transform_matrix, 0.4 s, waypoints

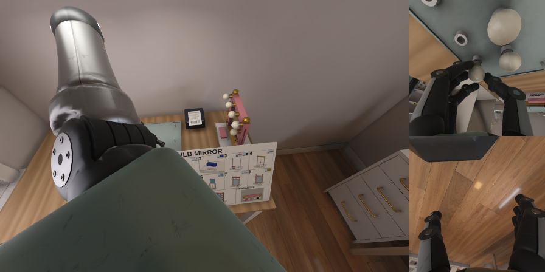R 92 -351 411, 0 -12 -99, 100 4 -1, 126, tips 0 -79 143, 23 77 145, 0 78 144, -23 78 145. L 201 513 818, 15 -44 -88, 93 38 -3, 24, tips 0 20 144, 23 -14 146, 0 -22 147, -23 -1 143. Base. Head 49 53. Camera 101 58 1527, 40 45 -80, 75 -66 0
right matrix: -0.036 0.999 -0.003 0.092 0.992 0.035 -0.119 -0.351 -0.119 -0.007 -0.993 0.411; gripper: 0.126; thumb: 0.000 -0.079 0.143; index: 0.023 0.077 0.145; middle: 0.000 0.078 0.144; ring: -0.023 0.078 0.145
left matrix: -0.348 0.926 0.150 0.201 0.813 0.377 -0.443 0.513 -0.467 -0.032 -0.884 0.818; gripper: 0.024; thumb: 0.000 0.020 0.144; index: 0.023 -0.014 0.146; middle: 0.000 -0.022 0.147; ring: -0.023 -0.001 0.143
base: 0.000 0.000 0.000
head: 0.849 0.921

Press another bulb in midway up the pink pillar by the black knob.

right matrix: -0.036 0.999 -0.002 0.092 0.992 0.035 -0.118 -0.351 -0.118 -0.006 -0.993 0.411; thumb: 0.000 -0.080 0.143
left matrix: -0.347 0.926 0.150 0.200 0.813 0.377 -0.444 0.511 -0.467 -0.032 -0.884 0.854; gripper: 0.009; thumb: 0.000 0.006 0.138; index: 0.023 -0.005 0.143; middle: 0.000 -0.009 0.143; ring: -0.023 0.000 0.143
head: 0.847 0.921
